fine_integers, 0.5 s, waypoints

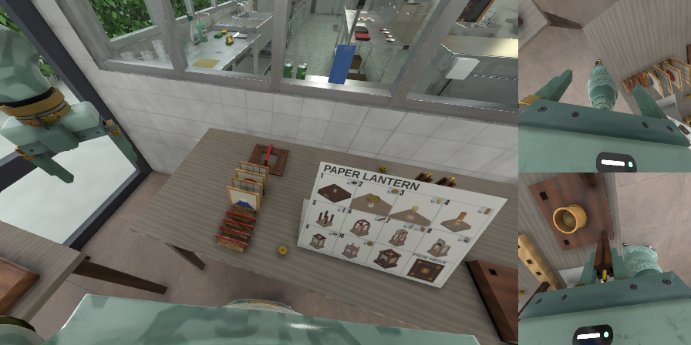R 158 -639 995, -1 0 -100, -98 18 1, 24. L 349 364 1137, 0 0 -100, 57 -82 0, 110. Base. Camera 129 6 1410, 64 5 -77, 8 -100 0
15772,-63920,99453,20089,-24006,-95,2355,34879,36417,113658,29960,9392,-38,11000,0,0,0

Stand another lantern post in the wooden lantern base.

15812,-63945,98361,20098,-24000,-76,0,34897,36430,113647,29959,9391,-41,11000,-3,-2,-2
